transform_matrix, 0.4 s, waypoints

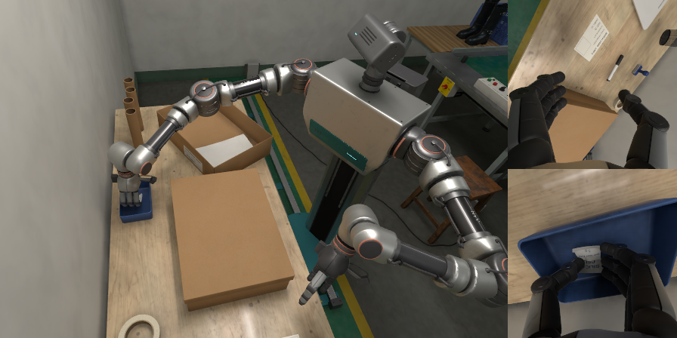R 750 -399 22, 3 -2 -100, 58 82 0, 24, tips 0 -21 144, 23 20 146, 0 21 146, -23 21 146. L 557 295 204, 49 3 -87, 86 14 49, 82, tips 0 51 145, 23 -49 147, 0 -49 147, -23 -49 147. Base. Camera 945 404 1022, -49 -48 -73, -76 64 9
right matrix: -0.817 0.575 0.028 0.750 0.575 0.818 -0.019 -0.399 -0.034 0.000 -0.999 0.022; gripper: 0.024; thumb: 0.000 -0.021 0.144; index: 0.023 0.020 0.146; middle: 0.000 0.021 0.146; ring: -0.023 0.021 0.146
left matrix: -0.139 0.859 0.493 0.557 0.989 0.141 0.033 0.295 -0.041 0.493 -0.869 0.204; gripper: 0.082; thumb: 0.000 0.051 0.145; index: 0.023 -0.049 0.147; middle: 0.000 -0.049 0.147; ring: -0.023 -0.049 0.147
base: 0.000 0.000 0.000

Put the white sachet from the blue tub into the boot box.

right matrix: -0.818 0.575 0.028 0.750 0.575 0.818 -0.020 -0.399 -0.034 0.000 -0.999 0.029; gripper: 0.021; thumb: 0.000 -0.020 0.143; index: 0.023 0.019 0.146; middle: 0.000 0.019 0.146; ring: -0.023 0.019 0.146
left matrix: -0.138 0.863 0.486 0.558 0.989 0.142 0.029 0.295 -0.044 0.485 -0.873 0.204
